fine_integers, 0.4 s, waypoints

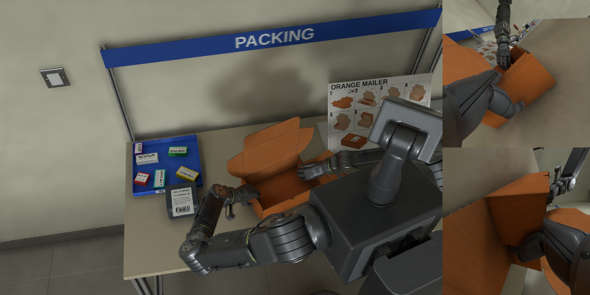R 481 -131 22, 65 1 -76, -2 100 0, 0, tips 14 38 101, 18 47 104, 3 47 104, -11 46 102, -23 46 92. L 447 113 22, 5 -31 -95, -4 95 -31, 8, tips 13 -30 102, 17 -50 104, 4 -51 103, -10 -53 101, -24 -69 91. Base. Camera -295 492 1327, 61 -22 -76, -40 -92 -5
48120,-13103,2211,-203,24285,43,0,1386,3760,10120,1800,4703,10422,321,4668,10390,-1085,4597,10225,-2328,4568,9175,44661,11279,2210,-770,30600,-4848,841,1339,-2972,10208,1739,-5007,10367,353,-5140,10326,-1039,-5264,10107,-2401,-6875,9125,0,0,0

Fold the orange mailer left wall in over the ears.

48266,-13108,1967,-151,24270,26,0,1782,6567,8221,1619,2878,9466,403,3806,9929,-985,4001,9927,-2327,4470,9175,44633,11414,2529,-1179,30791,-5394,3,1749,-6000,8541,1680,-3683,9810,366,-4660,10156,-1031,-5073,10057,-2297,-6465,9228,0,1,3
